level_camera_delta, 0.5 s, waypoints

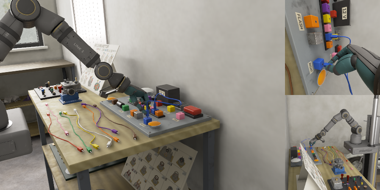R -6 315 928, 39 82 -42, 73 0 69, 0, tips 14 32 104, 13 49 105, 5 38 53. Base. Camera 378, -2 26 96, 100 6 0

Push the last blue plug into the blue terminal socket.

R499513498503500503500t504526487i506473486m500500499 B500500500
